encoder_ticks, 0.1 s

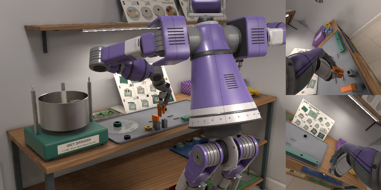R joints 98 106 -81 121 86 -50 9, 378 -423 292, 0 0 -100, 99 15 0, 16, tips 15 31 124, 23 62 126, 7 62 125, -10 40 66. L joints 91 47 -108 132 22 -53 42, 363 48 127, 21 12 -97, -49 87 0, 8, tips 16 -35 124, 23 -59 126, 6 -58 126, -10 -41 58. Torso joints 480. Base. Camera -1098 742 610, 90 -36 -26, -37 -93 0
3165,3251,1122,3423,3024,1482,2152,16,15,31,124,23,62,126,7,62,125,-10,40,66,3079,2577,816,3546,2301,1439,2528,8,16,-35,124,23,-59,126,6,-58,126,-10,-41,58,480,0,0,2048

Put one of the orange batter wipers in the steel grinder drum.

3167,3252,1125,3423,3026,1480,2151,16,15,31,124,23,62,126,7,62,125,-10,40,66,3096,2554,869,3576,2323,1279,2661,0,17,-57,116,22,-48,122,5,-45,120,-10,-42,57,479,0,0,2048
